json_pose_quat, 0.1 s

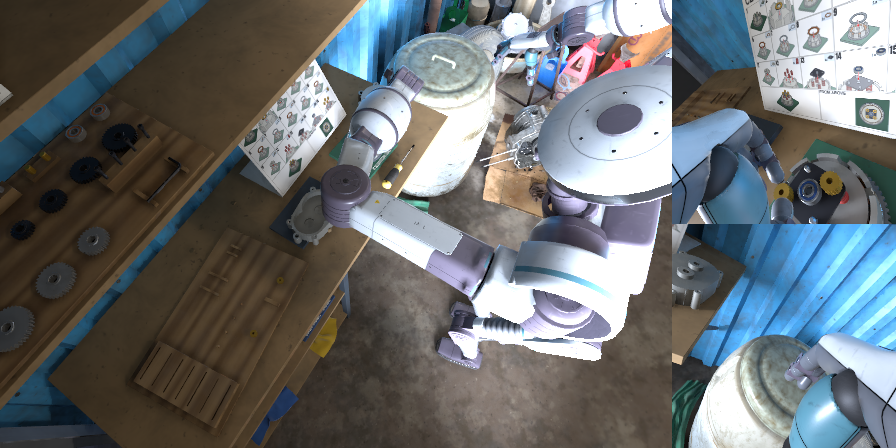R 299 -653 152, -1 0 -100, 94 -35 0, 119, tips 21 -14 152, 30 130 154, 6 130 155. L 654 -206 94, 0 1 -100, -62 -78 0, 8, tips 24 -38 133, 26 -79 135, 9 -54 93. Base. Camera 324 556 1185, 23 -37 -90, -89 -44 -5
{"right": {"position": [0.299, -0.653, 0.152], "rotation": [0.000, 0.821, 0.570, -0.003], "gripper": 0.119, "thumb": [0.021, -0.014, 0.152], "index": [0.030, 0.130, 0.154], "middle": [0.006, 0.130, 0.155]}, "left": {"position": [0.654, -0.206, 0.094], "rotation": [0.002, -0.944, 0.330, 0.003], "gripper": 0.008, "thumb": [0.024, -0.038, 0.133], "index": [0.026, -0.079, 0.135], "middle": [0.009, -0.054, 0.093]}, "base": [0.000, 0.000, 0.000]}

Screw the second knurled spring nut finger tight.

{"right": {"position": [0.299, -0.654, 0.151]}, "left": {"rotation": [0.003, -0.944, 0.331, 0.003], "gripper": 0.006, "thumb": [0.024, -0.040, 0.133], "index": [0.026, -0.077, 0.135]}}
